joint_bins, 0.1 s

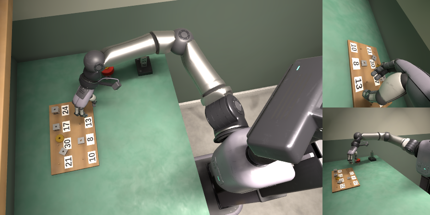R joints 131 76 54 93 -64 -61 -28, 506 -313 103, -1 0 -100, 78 62 -1, 33, tips 13 16 104, 20 62 105, 5 62 105, -8 34 55. Torso joints 716. Base. Camera 367 80 902, -13 -39 -91, -97 23 5

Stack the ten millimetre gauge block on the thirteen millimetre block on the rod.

116 110 132 111 142 129 113 106 128 128 128 128 128 128 128 128 128 128 128 128 128 128 128 128
